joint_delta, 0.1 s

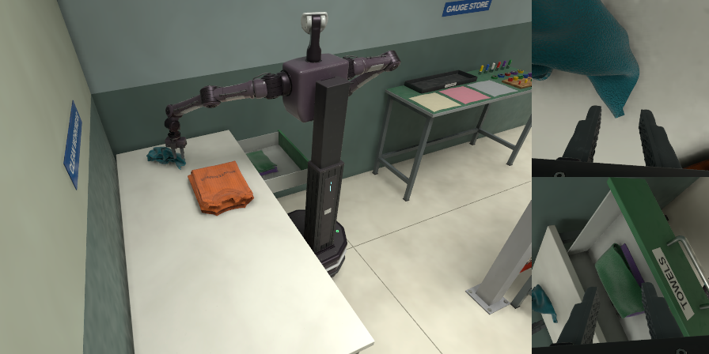R joints 71 96 -125 134 -4 -3 -42, 330 -191 948, 45 59 -67, -41 -53 -74, 40. L joints 76 64 -115 39 -59 23 -141, 421 661 878, 0 1 -100, -57 -82 -1, 36. Torso joints 826. Base. Camera -1261 952 1921, 71 -36 -60, -47 -88 -3

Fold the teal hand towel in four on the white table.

L470481518456500514568500 B500500500
